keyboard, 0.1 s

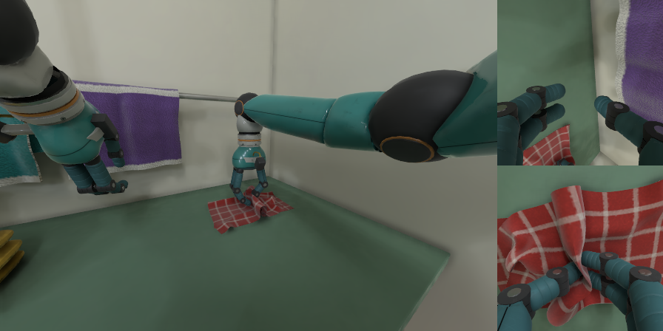R 2 200 425, 0 100 1, -93 0 -37, 0, tips 0 -6 142, 12 7 144, -12 9 145. L -244 86 298, -19 71 68, -20 -71 68, 29, tips 0 23 145, 12 -23 147, -12 -23 147. Base. Head -14 14. Camera 1087, 0 24 97, 100 0 0

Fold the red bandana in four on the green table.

R> r8 w1
